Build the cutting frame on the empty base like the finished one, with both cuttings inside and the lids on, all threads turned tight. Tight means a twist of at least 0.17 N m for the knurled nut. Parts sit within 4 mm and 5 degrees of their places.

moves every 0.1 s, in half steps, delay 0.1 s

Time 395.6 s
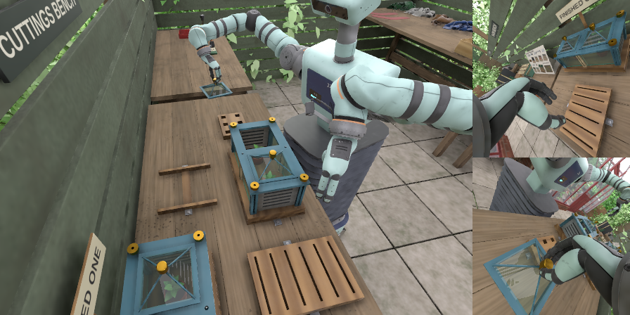C544 R474626518499600500563501422015t513526604i520553605m505553604e520578570 L545599329500600500531500595033t512484604i520438605m505438605e626563338

R536434426498504499500
R539448419498504499500
R540462413498506499500
R542474407498506499500
R544480404498506499500
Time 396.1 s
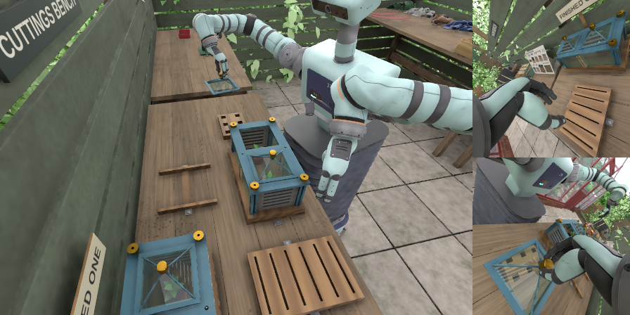C544 R485613495500600501559501420015t513526604i520553605m505553604e512586567 L545599329500600500531500595033t512484604i520438605m505438605e626563338

R543484401
R543488401498504499500
R545490402497506501500
R545490402496506500500
R545490402496506498500
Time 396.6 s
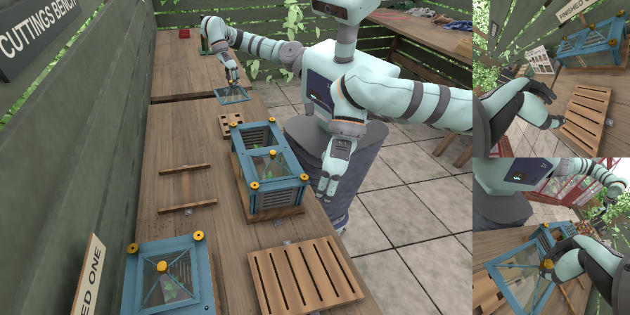C544 R496610468499600501555501417015t513526604i520553605m505553604e496596550 L545599329500600500531500595033t512484604i520438605m505438605e626563338

R545490402
R545490402498504499500
R545490402497506501500
R545488402497506501500
R545488402498504499500e481502394
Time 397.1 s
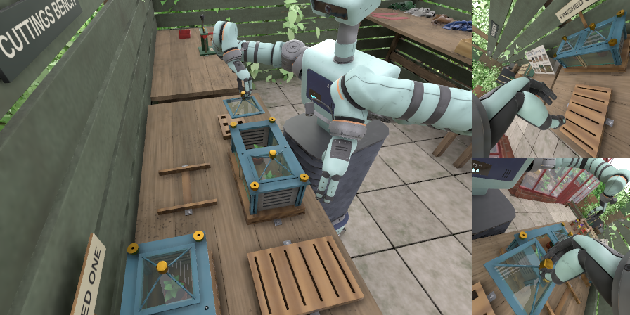C544 R508608441499600501551501414015t513526604i520553605m505553604e486597523 L545599329500600500531500595033t512484604i520438605m505438605e626563338

R543490405498504499500
R540496413497504501500
R536504422497504501500
R527518444498504499500
R517530466
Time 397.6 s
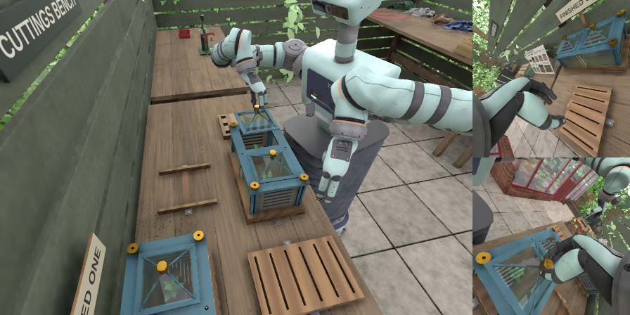C544 R517609419500600501548501412015t513526604i520553605m505553604e485596500 L545599329500600500531500595033t512484604i520438605m505438605e627563338

R508530486497502501500
R503522499
R501510503
hold
hold
